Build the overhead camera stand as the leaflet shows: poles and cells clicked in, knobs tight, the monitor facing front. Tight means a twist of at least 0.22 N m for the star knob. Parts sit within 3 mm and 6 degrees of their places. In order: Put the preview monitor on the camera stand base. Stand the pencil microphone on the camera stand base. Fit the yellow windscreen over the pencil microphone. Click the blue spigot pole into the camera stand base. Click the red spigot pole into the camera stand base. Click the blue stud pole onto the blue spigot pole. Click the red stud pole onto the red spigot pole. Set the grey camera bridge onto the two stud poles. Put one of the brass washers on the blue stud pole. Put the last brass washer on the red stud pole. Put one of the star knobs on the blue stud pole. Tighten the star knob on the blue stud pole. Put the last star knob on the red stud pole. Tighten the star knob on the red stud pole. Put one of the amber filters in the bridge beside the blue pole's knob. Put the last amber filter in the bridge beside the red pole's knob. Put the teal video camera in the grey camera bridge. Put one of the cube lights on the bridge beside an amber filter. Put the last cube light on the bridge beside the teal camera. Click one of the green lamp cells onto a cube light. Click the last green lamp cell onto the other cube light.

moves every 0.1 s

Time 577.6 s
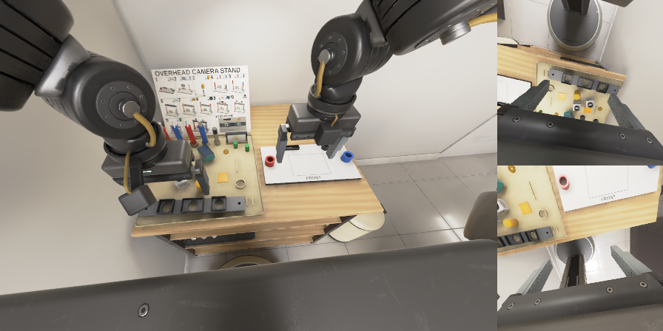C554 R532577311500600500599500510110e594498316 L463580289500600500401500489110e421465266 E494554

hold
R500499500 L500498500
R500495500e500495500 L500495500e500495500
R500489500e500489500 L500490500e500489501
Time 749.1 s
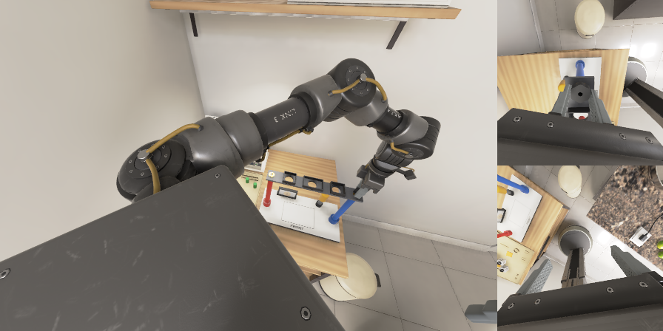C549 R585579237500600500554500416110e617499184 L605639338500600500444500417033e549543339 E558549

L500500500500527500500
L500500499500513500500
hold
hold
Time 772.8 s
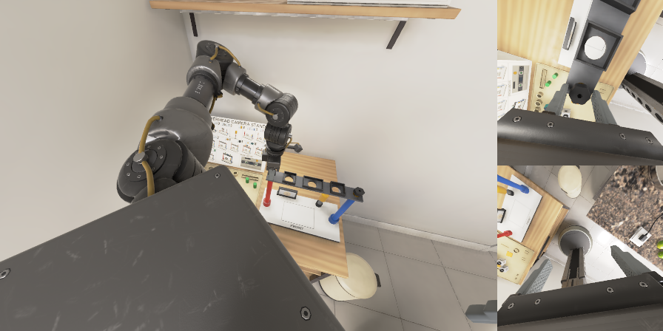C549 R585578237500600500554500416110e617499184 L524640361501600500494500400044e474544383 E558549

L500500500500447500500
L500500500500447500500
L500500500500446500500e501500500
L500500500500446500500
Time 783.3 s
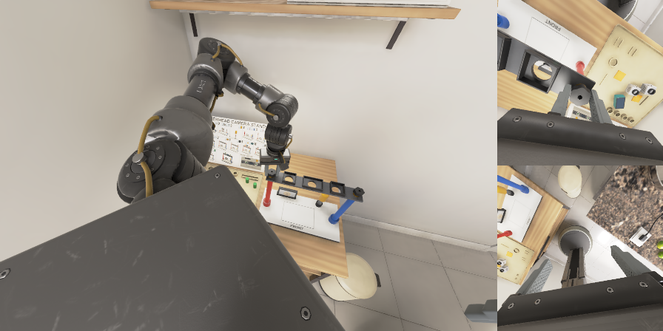C549 R585579238500600500554500416110e617499185 L524641361500600499400500505034e475542382 E558549

hold
hold
hold
L499500500500500500510
hold
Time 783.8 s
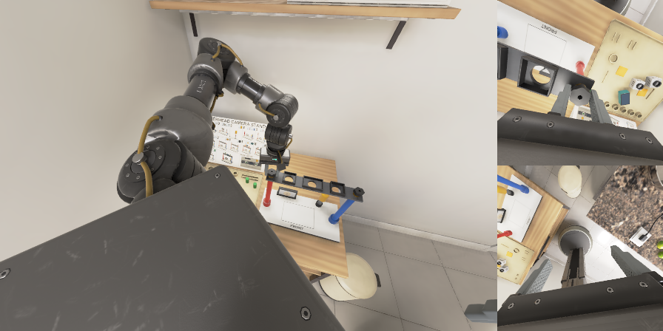C549 R585579238500600500554500416110e617499185 L524641361500600499401500511034e475542382 E558549

hold
hold
hold
hold
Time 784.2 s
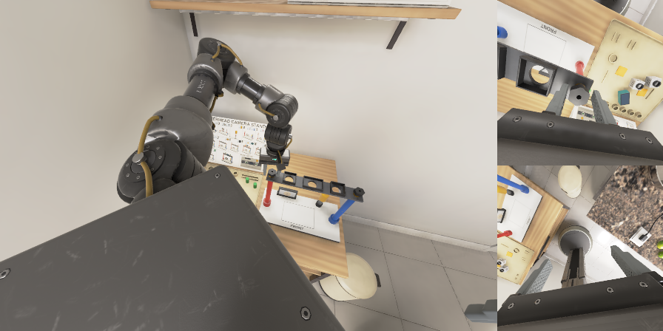C549 R585579238500600500554500416110e617499184 L524641361500600499401500511044e475542382 E558549

L501499500500488500500
L501499500500468500500
L500500500500453500500e499501500
L500500500500448500500
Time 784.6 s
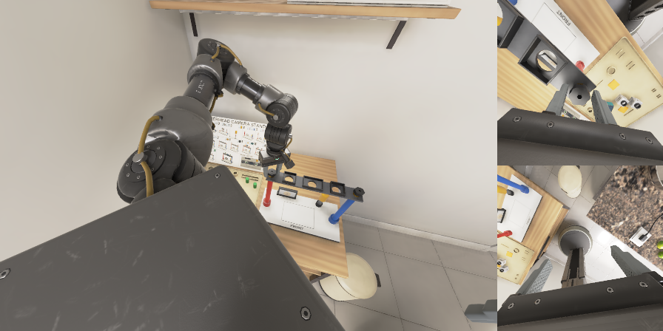C549 R585578238500600500554500416110e617499185 L524641361500600499407500464044e475543382 E558549

L500500500500446500500
L500500499500446500500e500500500
L500500500500446500500
L500500500500447500500
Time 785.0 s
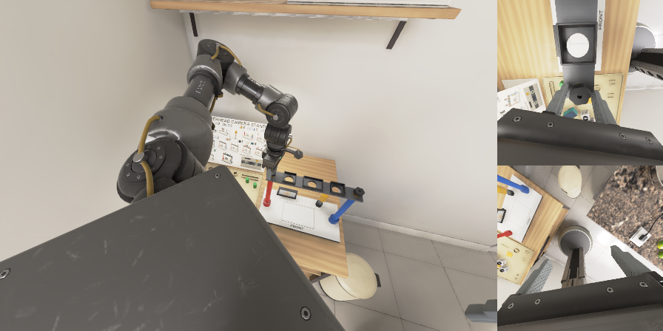C549 R585579238500600500554500416110e617499184 L524641361501600499457500410044e474543382 E558549

L500500500500447500500
L499500500500446500500
L500500500500446500500e500501500
L500500500500447500500
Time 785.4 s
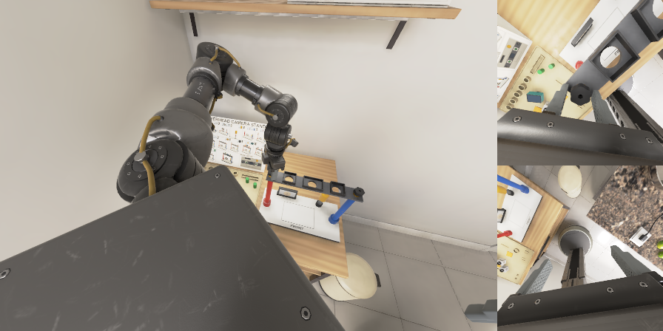C549 R585578238500600500554500416110e617499184 L524641361501600500531500405044e474545383 E558549

L500500500500446500500
L500500499500446500500e501500500
L500500499500447500500
L500499500500447500500
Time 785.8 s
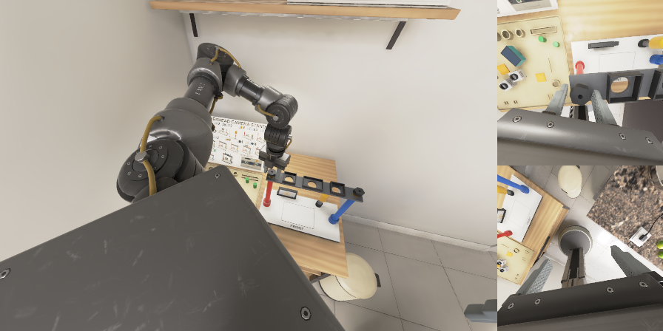C549 R585579238500600500554500416110e617499185 L524641361501600500588500453044e474545383 E558549

L499500500500446501500
L500500500500446501500e503499500
L500500500500447500500
L500499500500447500500
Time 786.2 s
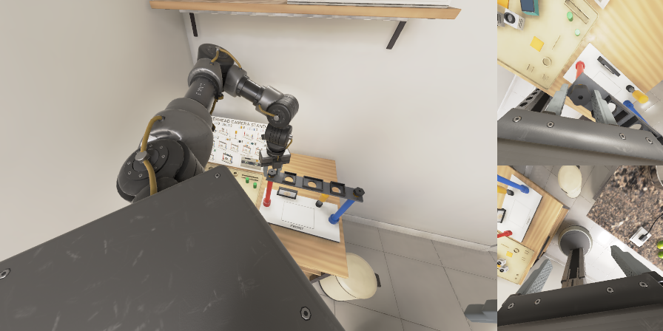C549 R585579238500600500554500416110e617499185 L524641361500600501596500527044e474546383 E558549

L500500500500446500500
L500500500500447500500e500502500
L499500500500458500500
L500500499500478500500
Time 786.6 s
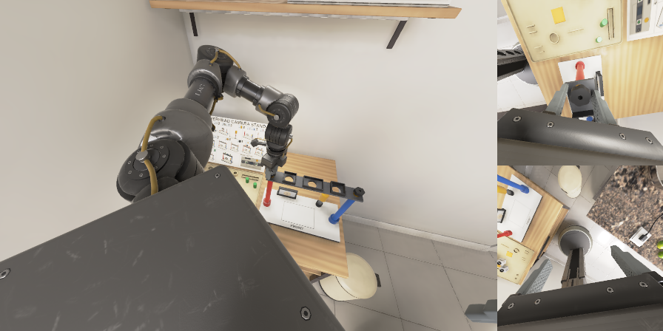C549 R585578238500600500554500416110e617499184 L524641361500600500560500580044e474546383 E558549

L500500499
hold
L500500500500501500460
L500500500500501500460
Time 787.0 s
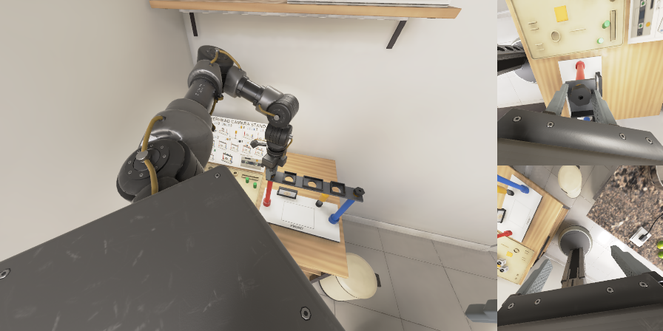C549 R585578238500600500554500416110e617499184 L524641361500600500559500581044e474547383 E558549

L500500500500500500460
hold
L499500500500500500490
L499500500500500500490
L499500500500511500490
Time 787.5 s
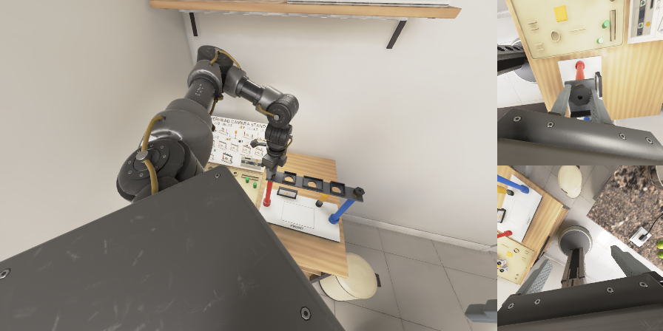C549 R585578238500600500554500416110e617499184 L524641361500600500559500581034e474547383 E558549

L499500500500531500500e502498499
L499500500500547500500
L499500500500553500500
L499500500500553500500e500497500
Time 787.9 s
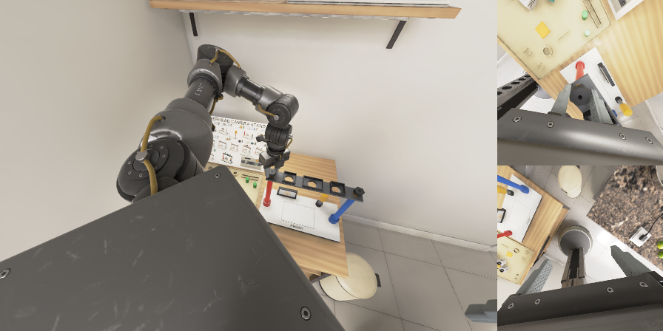C549 R585578238500600500554500416110e617499184 L524641361500600500593500537034e474546383 E558549

L499500500500553500500
L499500500500553500500
L499500500500553500500
L499500500500553500500e499498500
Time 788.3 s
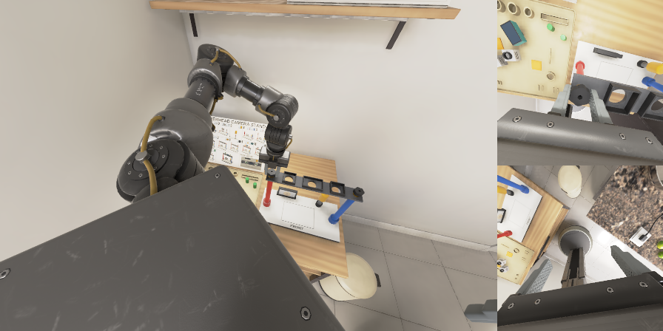C549 R585579238500600500554500416110e617499185 L524641361500600500593500464034e474546383 E558549

L499500499500554500500
L498500499500553500500
L498500500500553500500e499497500
L498500500500542500500
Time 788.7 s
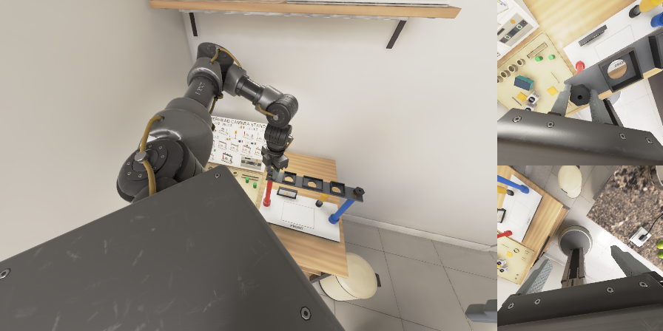C549 R585578238500600500554500416110e617499184 L524641361500600500543500410035e474545383 E558549

L499500500500523500500
L500500500
R500500500 L500500500500502500500
hold
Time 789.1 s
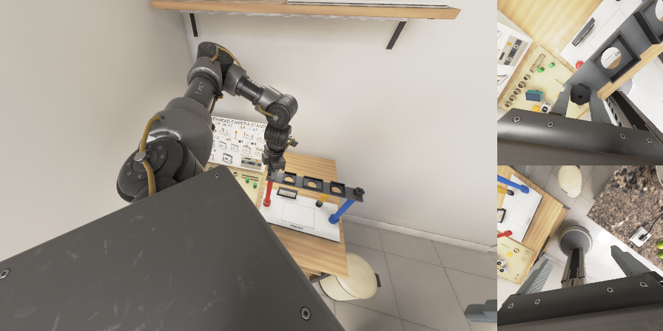C549 R585579238500600500554500416110e617499185 L524641361500600500525500403033e474545383 E558549

L500500500500504500500
L500500500500520500500
L500500500500534500500
L500500500500528500500
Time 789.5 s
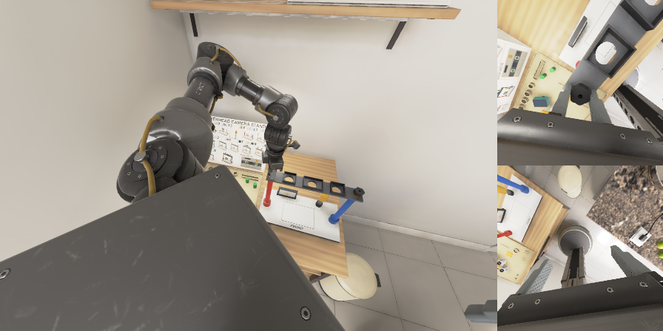C549 R585579238500600500554500416110e617499185 L524641361500600500502500400033e474545383 E558549

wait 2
L500500499500503500500
hold
L500500499500503500513
hold
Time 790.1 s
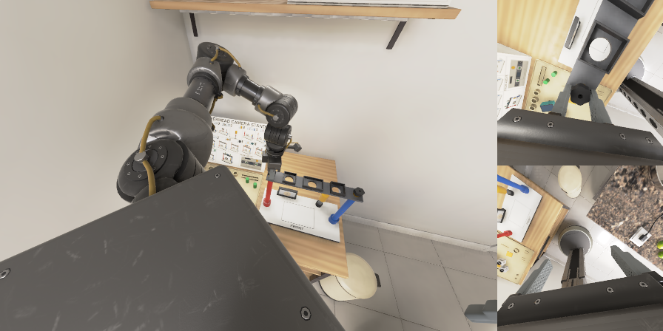C549 R585579237500600500554500416110e617499184 L524641361501600500493500400033e474545383 E558549

hold
hold
hold
hold
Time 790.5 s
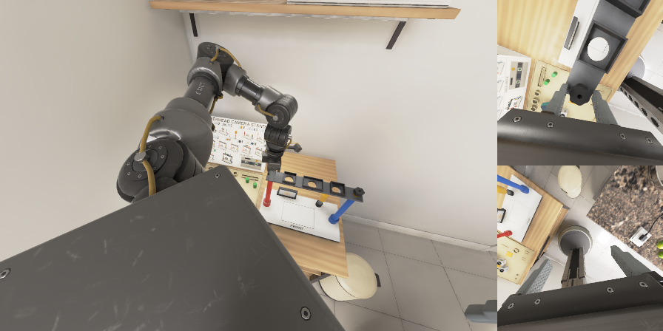C549 R585579238500600500554500416110e617499185 L524641361501600500491500400046e474545383 E558549

L500491501
L500476501e494484499
L500462500500500500522e491478498
L499454499e489475497
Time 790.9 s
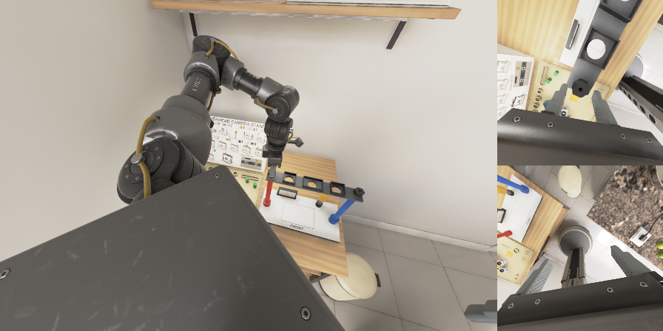C549 R585579237500600500554500416110e617499184 L524633361501600500491500400046e472540382 E558549

L498458502500498500500e489478496
L496468507500496500500
L492489515500492501500
L489511524500487501500
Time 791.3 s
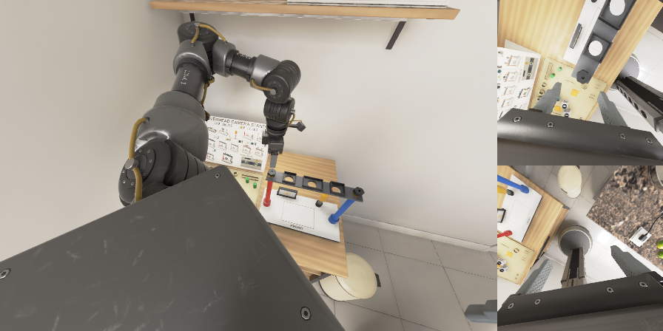C549 R585579238500600500554500416110e617499185 L522620364501600500496500400068e466534382 E558549

L486528531500483501500
L484537535500481500500
L482540534500480500500
L481541532500480500500
